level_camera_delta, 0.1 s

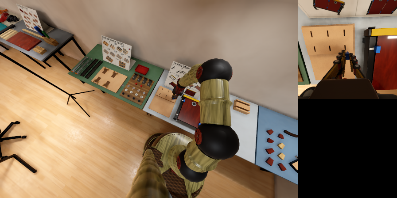R 266 945 429, 1 100 1, 90 0 -44, 13. Base. Camera 1053, 0 92 40, 100 0 0

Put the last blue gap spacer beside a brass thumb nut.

R511484437499500500487 B500500500
